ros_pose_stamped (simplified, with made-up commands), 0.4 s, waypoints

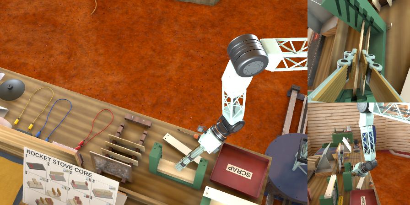R 695 550 94, 51 62 -60, 1 -70 -71, 12. Base. Camera 539 1312 1822, 20 -51 -84, -93 -36 0
pose: {position: {x: 0.6951, y: 0.5495, z: 0.0936}, orientation: {x: -0.889, y: 0.099, z: -0.245, w: 0.373}}
gripper: {position: 0.0119}
base: {forward: 0.0000, left: 0.0000, turn_left: 0.000}

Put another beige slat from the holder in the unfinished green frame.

pose: {position: {x: 0.6873, y: 0.4760, z: 0.1560}, orientation: {x: -0.898, y: 0.089, z: -0.259, w: 0.343}}
gripper: {position: 0.0200}
base: {forward: 0.0002, left: 0.0000, turn_left: 0.000}
